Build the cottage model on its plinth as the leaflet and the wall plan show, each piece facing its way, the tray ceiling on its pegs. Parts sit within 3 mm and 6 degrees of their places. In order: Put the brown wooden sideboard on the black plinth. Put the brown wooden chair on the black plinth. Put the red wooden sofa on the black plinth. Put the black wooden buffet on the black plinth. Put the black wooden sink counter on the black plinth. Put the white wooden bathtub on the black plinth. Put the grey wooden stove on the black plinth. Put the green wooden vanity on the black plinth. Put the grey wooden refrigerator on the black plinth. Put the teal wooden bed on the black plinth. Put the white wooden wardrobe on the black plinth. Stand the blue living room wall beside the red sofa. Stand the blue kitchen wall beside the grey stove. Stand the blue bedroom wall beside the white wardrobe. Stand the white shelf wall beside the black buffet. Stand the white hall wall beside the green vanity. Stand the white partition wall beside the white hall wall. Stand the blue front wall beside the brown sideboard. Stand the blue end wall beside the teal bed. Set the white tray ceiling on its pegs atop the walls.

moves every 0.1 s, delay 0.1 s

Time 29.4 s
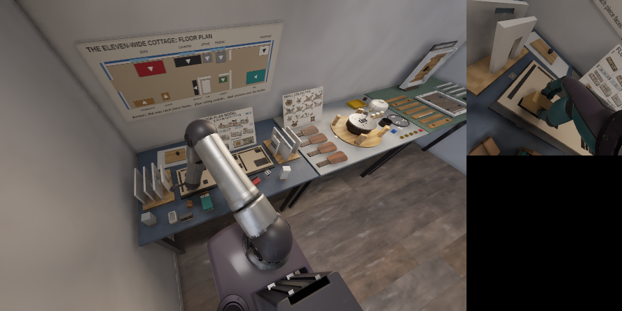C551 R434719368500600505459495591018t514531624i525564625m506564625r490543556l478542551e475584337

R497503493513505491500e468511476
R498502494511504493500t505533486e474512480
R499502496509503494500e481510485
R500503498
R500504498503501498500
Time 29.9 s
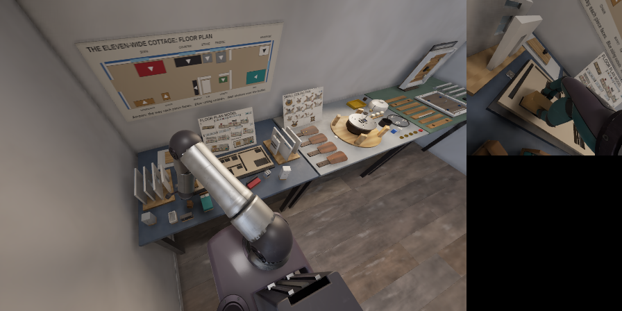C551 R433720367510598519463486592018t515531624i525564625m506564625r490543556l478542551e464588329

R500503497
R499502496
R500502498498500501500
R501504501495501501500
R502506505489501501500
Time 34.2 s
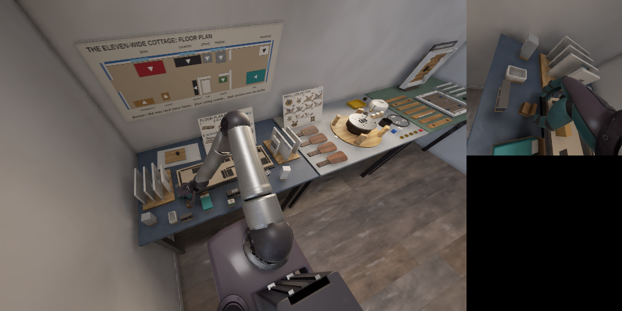C551 R432716341500600501400500505041t514518625i524575625m506575625r490540566l479539560e504588352

hold
R501501498
hold
hold
hold
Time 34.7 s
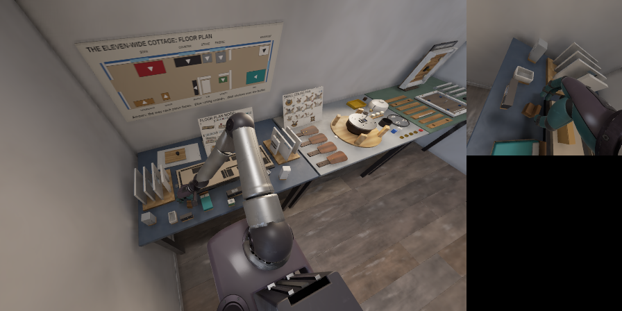C551 R433717339500600501400500498041t514518625i524575625m506575625r490540566l479539560e506590353

hold
R500500499
hold
hold
R501499499
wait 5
R501506500499501500500
R501513500499502500500
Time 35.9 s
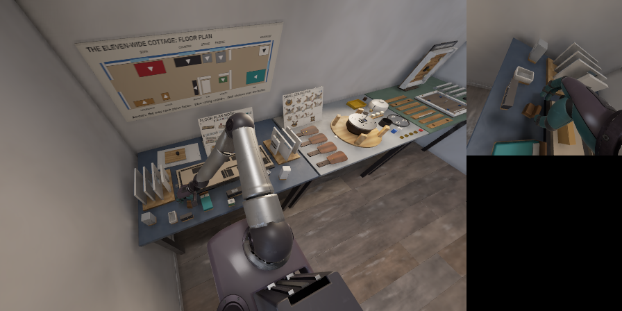C551 R432717339500600501400500498041t514518625i524575625m506575625r490540566l479539560e506590353

R501522500
R501527500500502501500
R501529500
R501529500
R501524500
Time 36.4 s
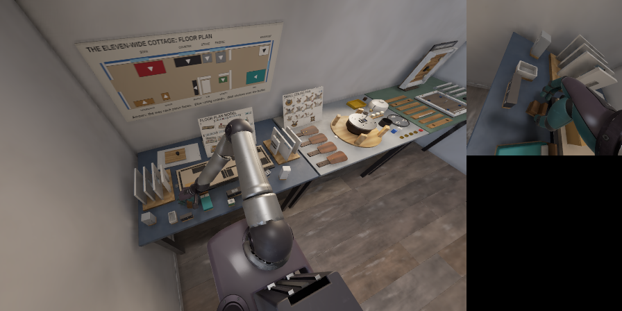C551 R432727339500600500400500500041t514518625i524575625m506575625r490540566l479539560e505600355

R501518499
R501511499
R501505499
hold
hold
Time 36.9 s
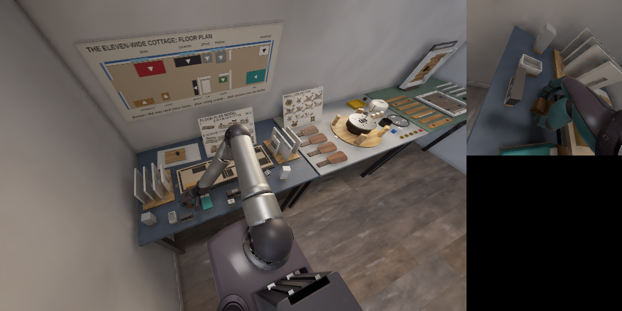C551 R432732339500600500400500500041t514518625i524575625m506575625r490540566l479539560e504605356

hold
Rt501505500i500496500m500496500
hold
Rt500505500i500496500m500496500
Rt500505500i500496500m500496500
Rt500504500i500496500m500496500
Rt500505500i500496500m500496500
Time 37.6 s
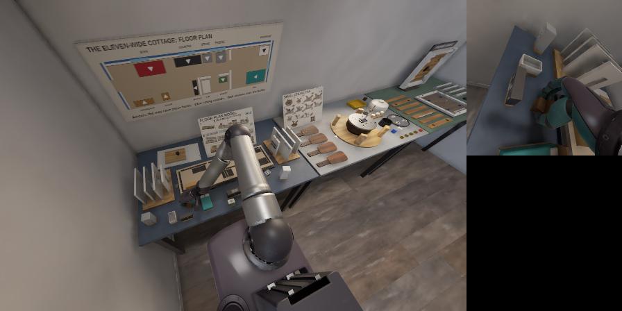C551 R432732339500600500400500500029t515525625i524569625m506569625r490540566l479539560e504605356

Rt500500499i500498500m500501500
Rt501513497i499495499m500495499r500500499l500500499
Rt502526492i498489497m500489496r500500497l501500497
Rt504535486i498483494m499484493
R501496499500501500500m499484493r500500497l501501497
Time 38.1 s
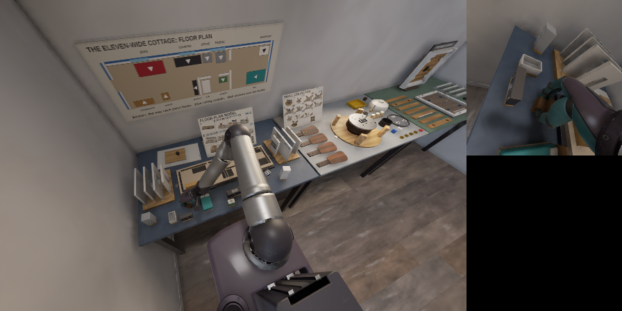C551 R432732339500600500400500500024t515528624i523568625m506568625r490540564l479539557e504605356

R501489500500502500500i498481494m499483493r500500497l501500497
R502478501500508500500r500500497l500500498
R503467504499517501500r500500497l500500498
R506462507499526501500
R508463512499533502500r500501497l500501498
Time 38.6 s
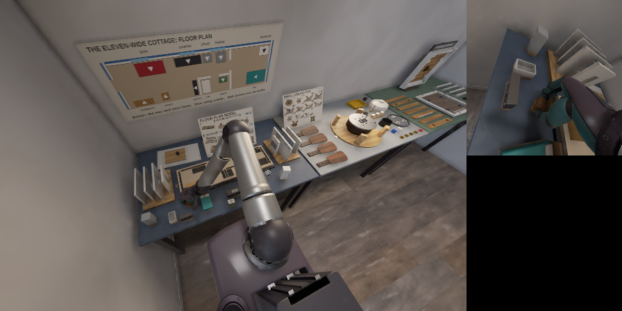C551 R433724340499600499401499515024t515529624i524567625m505567625r490540559l479539554e501595353

R510468515499537502500
R511474518499539502500
R512478519500539502500t503533486m500483493r499501499l500501499e487476486
R512482519500540503500e486482487
R513486519500540503500e486487489
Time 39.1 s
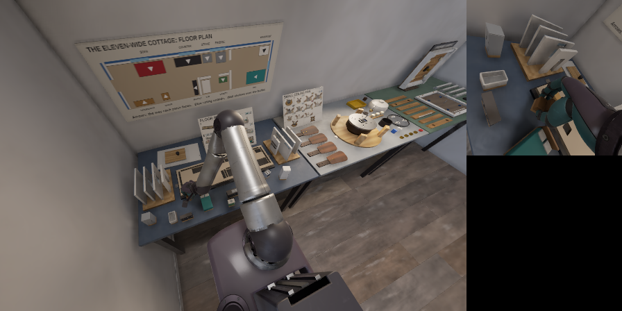C551 R436713347495600499422497562024t515529624i524567625m506567625r490542557l478541552e496583347

R513489519500540502500r500501499l500501499e484490489
R513491520501540502500
R512492520501540502500
R512493519502540502500
R511494519502539502500
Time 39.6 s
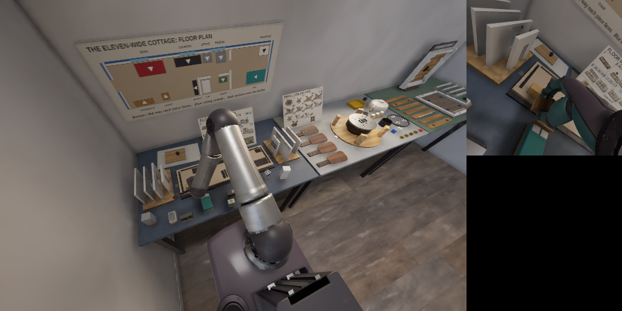C551 R440710355492600503461494592024t515529624i524567625m506567625r490542556l478542551e491580344

R511496519502539502500
R511497519502540502500
R512498519502540501500e491510500
R512498518502540501500
R512500519502540501500
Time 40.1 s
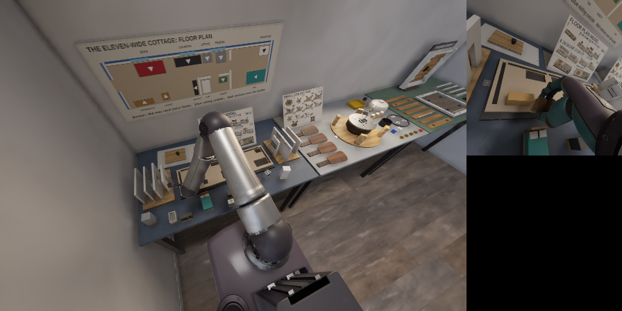C551 R445709363492599510514491599024t515529624i524567625m506567625r490542556l478542551e486581342

R511501519502540501500
R511503519503540501500
R511505518503539500500
R511508518503539500500
R510512518502539500500
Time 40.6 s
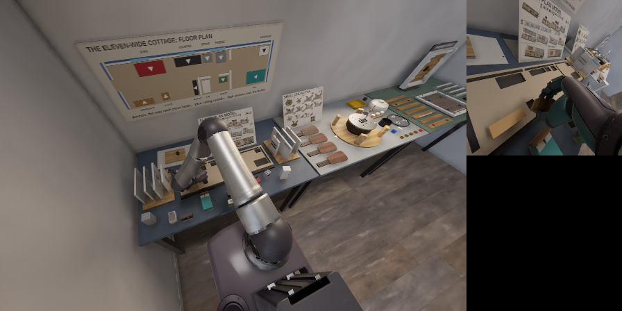C551 R449710371498599516563489577024t515529624i524567625m506567625r490542556l478542551e483588344

R509516516502536500500
R507521513502532499500
R506522509502525499500
R504521505501518499500
R503515502501511500500
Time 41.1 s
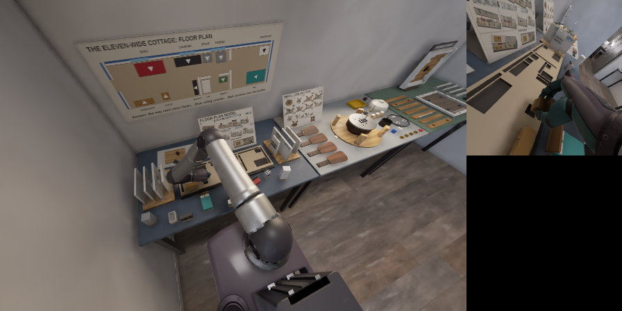C551 R452718377507598518591486540024t515529624i524567625m506567625r490542556l478542551e480603346

hold
hold
hold
R501500500
hold
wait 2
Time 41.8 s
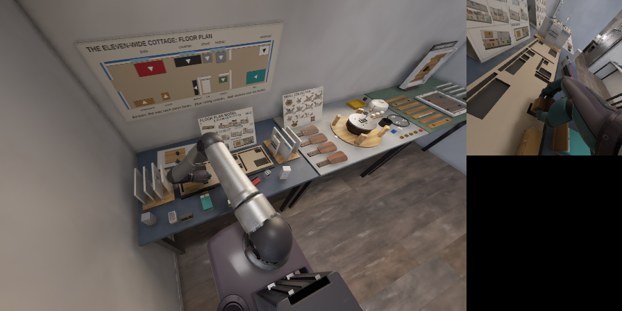C551 R452720377508598518593486535024t515529624i524567625m506567625r490542556l478542551e479606346

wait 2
R501503499501500499500
R501507500
R500510500502499498500
R500510500
R501509500502499499500
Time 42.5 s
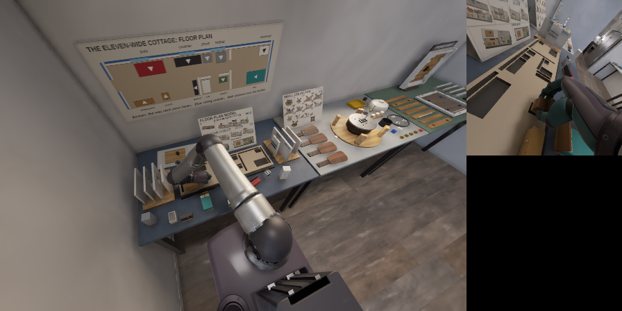C551 R452722377509598519592484536024t515529624i524567625m506567625r490542556l478542551e478608345

R501507500
R501504498
R500502496500500500500
R500502497497501501500
R502504500493501503500
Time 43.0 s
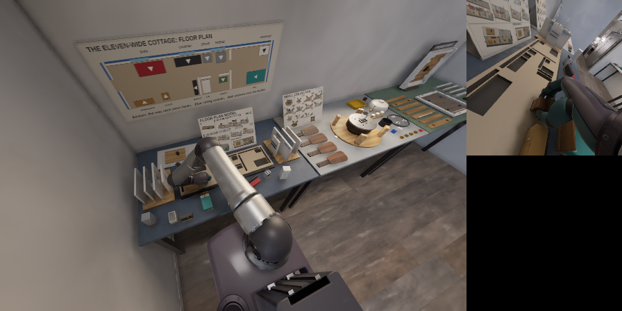C551 R452725377510597520592483536024t515529624i524567625m506567625r490542556l478542551e477611345

R503506504487501506500
R504509506483501508500
R504508505486500507500
R503507503t504532487i497481493r500501499
hold
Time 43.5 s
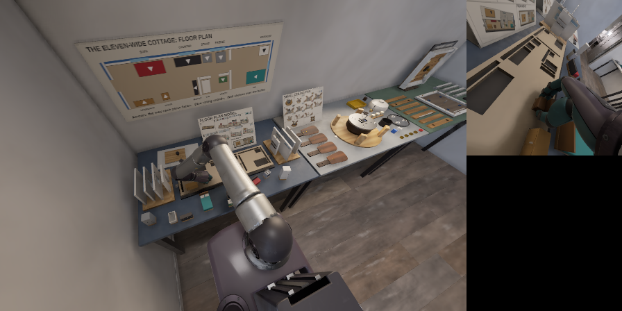C551 R452728378503600504593496536024t515529624i524567625m506567625r490542556l478542551e483612348

hold
R501500500
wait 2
Rt502525491i499485495m500487495
Rt501509498i500495499m500495499
Rt500499500i500501500m500501500
Rt500497500i499503500m500503500
Rt500496500i499505500m500505500
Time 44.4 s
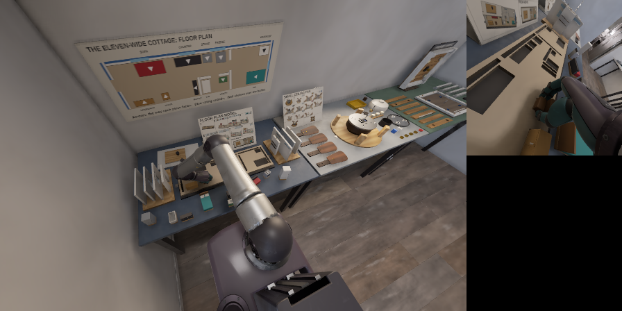C551 R453728378502600502593497537026t515527624i523568625m506568625r490543556l478542551e484612349

Rt500483500i500516500m500516500r500498504l500498504
Rt500480500i501513500m500513500l500499503
Rt500481499i501507500m500507500r500498507l501498506
Rl501500503
Rr500500504l500500503
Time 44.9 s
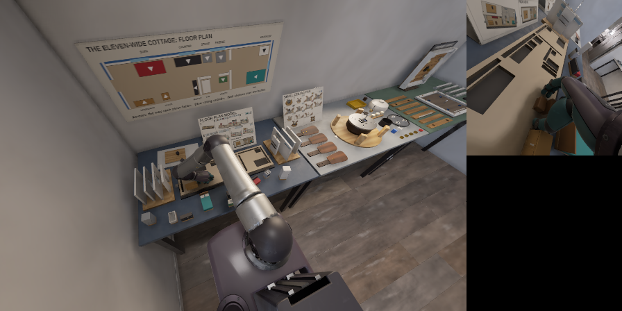C551 R453728378502600503593497537059t515509624i523583625m506583625r490541560l478540555e484612349

Rt500495500r500500502l500500502
R499499498t500496500r500500502
R499497498t500497500r500500502
R500492498t500498500l500500501
R500484499t500499500
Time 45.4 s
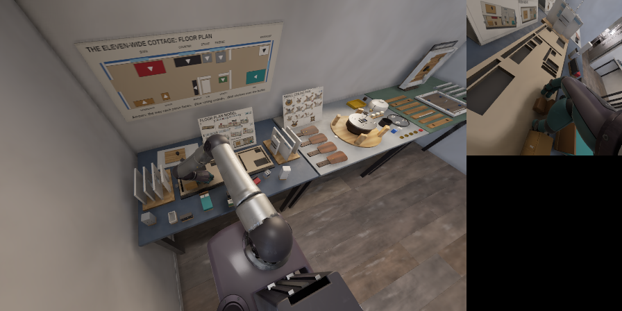C551 R453728378501600503593498537060t515508624i524582625m506582625r490541566l478540559e484611349

R502471499500499499500
R505460500500497499500t500502500l501499501
R515460500500491500500t500504500
R526468499500483500500
R540480499500474500500
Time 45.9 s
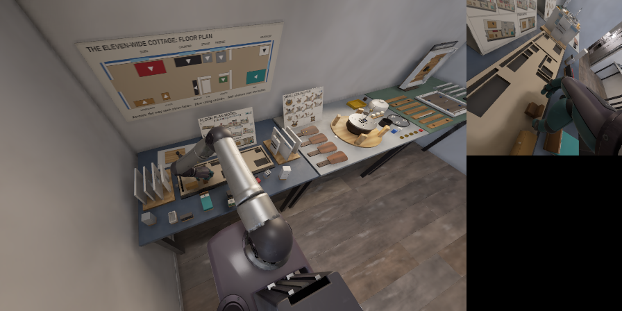C551 R456715378502600503590497544057t515510624i524582625m506582625r490541566l479539560e489599350

R551490498499467500500
R559497498499463500500
R562500497499461500500
R562502497499461500500e544472502
R562502496499461500500
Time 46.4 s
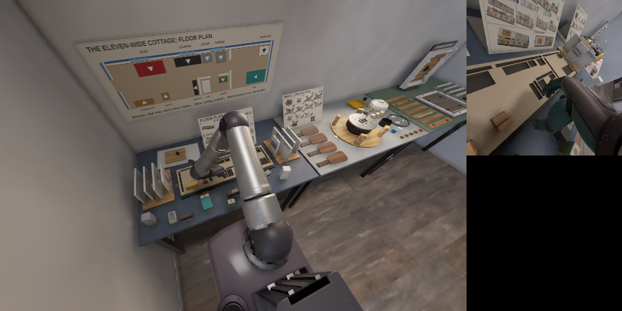C551 R477713378500600503559497581057t515511624i524582625m506582625r490541566l479539560e504585351

R562502496499461500500
R562502496499461500500
R562502495499460500500e568490500
R561502496499460500500e579494497
R561502496499460500500e588498491
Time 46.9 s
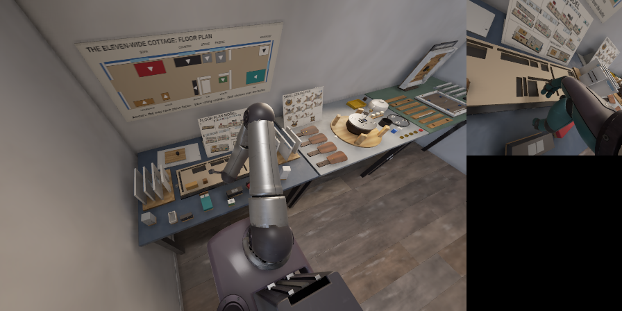C551 R501715377500600501509499600057t515511624i524582625m506582625r490541566l479539560e527579351

R561502496499460500500
R561502497499461500500
R559502497500462500500
R554502498500466500500
R547502499501471500500
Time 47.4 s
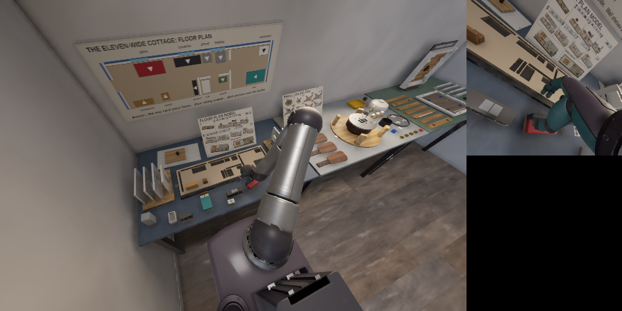C551 R521715376500600499462500593057t515511624i524582625m506582625r490541566l479539560e555579344

R535503500501478500500
R525503501501485500500
R514503501
hold
hold
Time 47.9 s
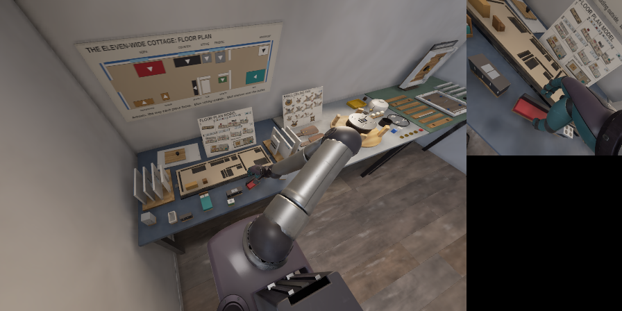C551 R532717376500600500440500580057t515511624i524582625m506582625r490541566l479539560e582587330

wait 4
R499499499
R498499499
hold
hold
hold
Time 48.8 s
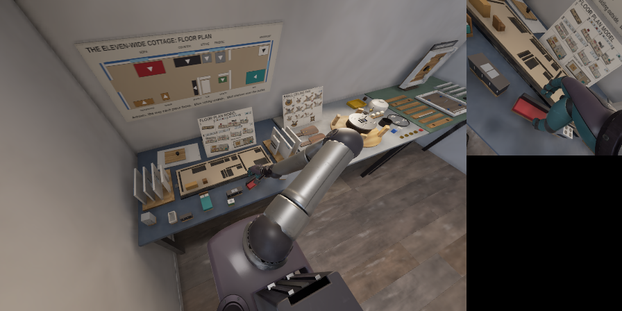C551 R532717376500600500440500580057t515511624i524582625m506582625r490541566l479539560e582587330

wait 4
R500506499
R501513499500501500500
R501522499
R501527500
R500529500500501499500
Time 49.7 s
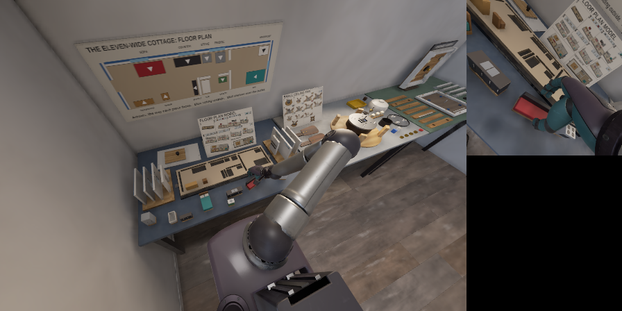C551 R533720376500600500441500580057t515511624i524582625m506582625r490541566l479539560e582590331

R500529499
R500524499
R500518498
R500511499
hold
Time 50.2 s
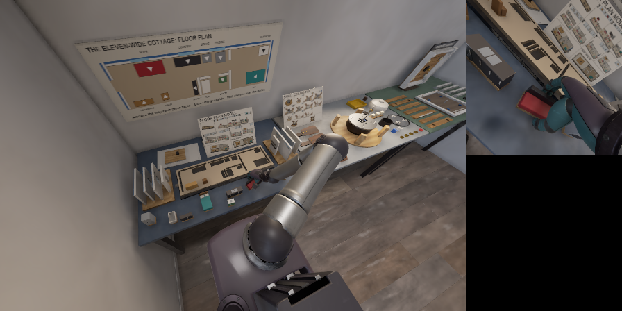C551 R533731376500600499441501581057t515511624i524582625m506582625r490541566l479539560e581599335

hold
hold
hold
Rt500505500i500495500m500495500
hold
Rt500505500i500495500m500495500
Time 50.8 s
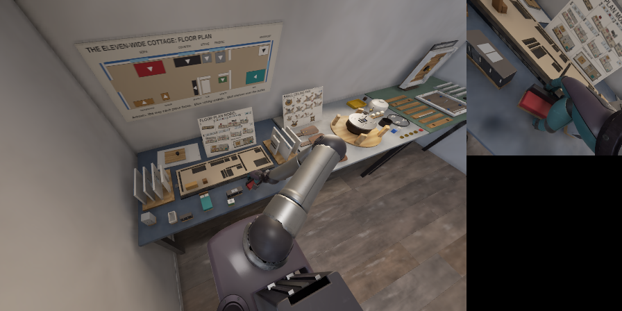C551 R533732376500600500441501581052t515513624i524580626m506580625r490541566l479539560e581600336

Rt500504500i500495500m500495500
Rt500504500i500495500m500495500
Rt500504500i500495500m500495500
Rt500501500i500499500m500499500
Rt501514498i499494499m500494498r500500499l500500498
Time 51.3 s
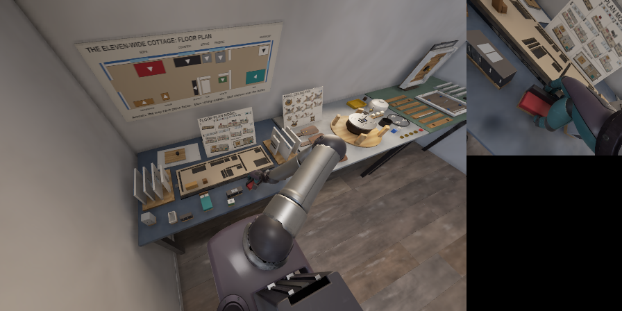C551 R533732376500600500441501581042t515517624i524574626m506574626r490541566l479539559e581600336

Rt502527493i499488497m499488496r500500497l500500497
Rt503536489i498483495m499483494l501500497
R500498499r500500497l501501497
R500492499t503535489i498481495m500481494r500500497
R498483499l500500498
R493468501500501500500r500500497l500500498
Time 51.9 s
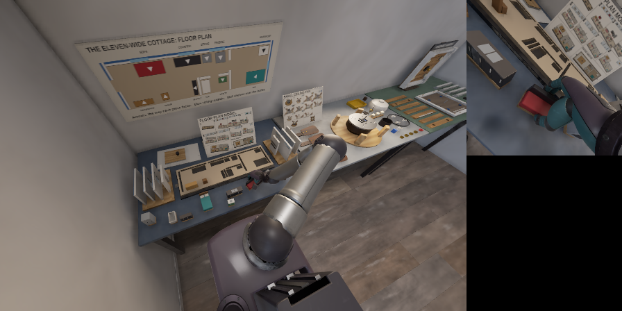C551 R533731376500600500441501581039t516519624i523573625m506573625r490540561l479540555e581600335

R485456503500502500500
R470451508499503500500t502536488r500501497l500501498
R454454512498504500500
R439465516498504500500
R428476519497505500500r499501498l500501499
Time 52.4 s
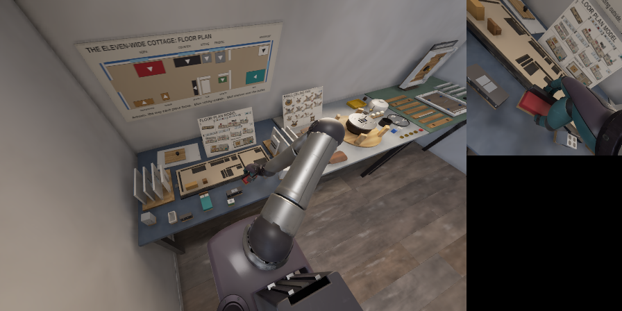C551 R523716379500600498444502583039t515519624i523573625m507573625r490541558l479540553e571584338

R423488520497506500500
R420494521497506500500
R419499522498506500500
R419500522498506500500
R419501522498506500500
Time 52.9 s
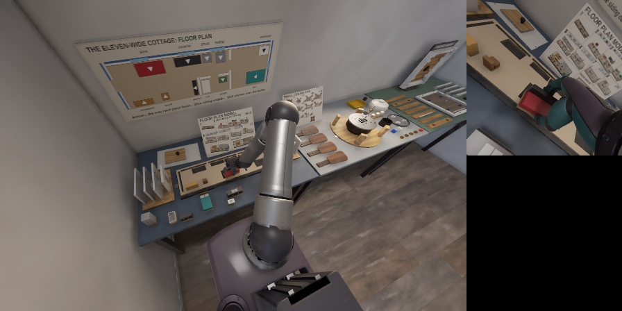C551 R493712388500600494451505587039t515519624i523573625m507573625r490542556l478541552e538576348

R419501521498506500500
R419501521498506500500
R419501521498506500500
R421501522498506500500
R424502521498506501500
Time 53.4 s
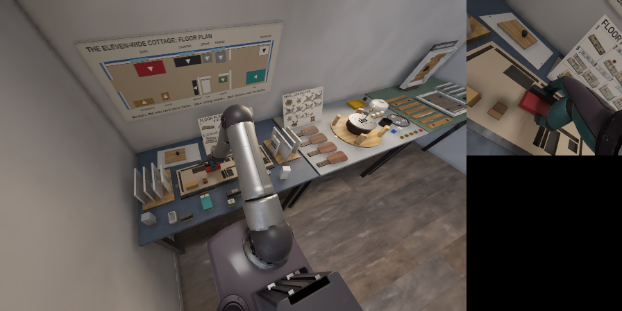C551 R462713397499600490458508590039t515519624i523573625m507573625r490542556l478541552e503579348

R434508517498505501500
R447513513499504501500
R466516508
R481516505
R493511502500501500500
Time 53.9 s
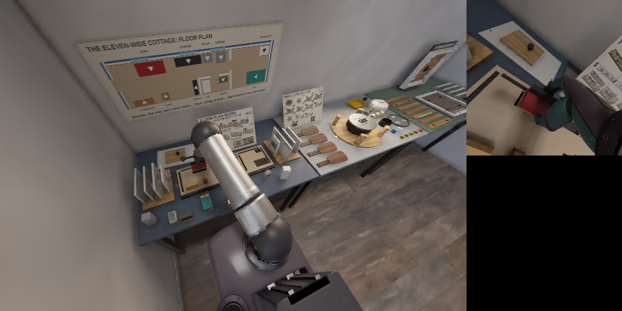C551 R440717403498599488463511592039t515519624i523573625m507573625r490542556l478541552e478589341

hold
hold
hold
hold
Rt504536488m499482493r500501499l500501499
hold
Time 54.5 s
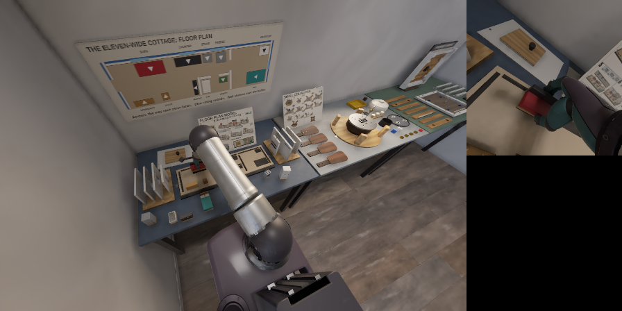C551 R438720404498599488464511593039t515519624i523573625m507573625r490542556l478541552e475593340

R502499500
R503498500
hold
hold
hold
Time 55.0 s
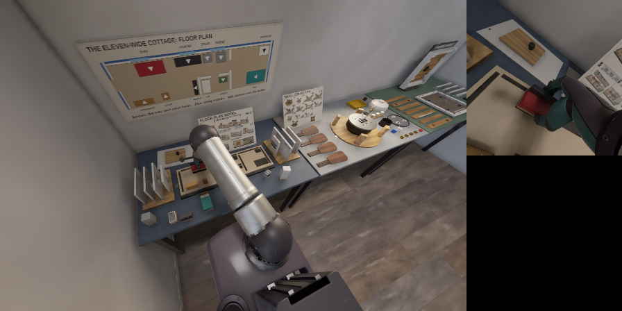C551 R439720404498599488464511593039t516519624i523573625m507573625r490543556l478542551e476593340

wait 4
R501503500
R501507501499499500500
R501510501
R501510501
R501509500499500500500
R501507500
